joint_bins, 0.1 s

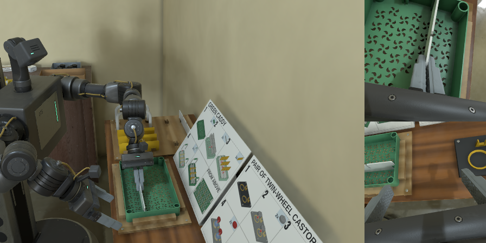R joints 60 83 -24 112 -80 7 -83, 502 -495 951, 66 28 -70, 39 -92 0, 110. L joints 93 -11 -83 73 -57 -5 -82, 536 -242 847, 18 -62 -77, -96 -27 -1, 2. Torso joints 529. Base. Camera 713 -1259 1606, -3 90 -44, 100 5 3

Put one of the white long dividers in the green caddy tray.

128 128 128 128 128 128 128 255 128 128 128 128 128 128 128 0 128 128 128 128
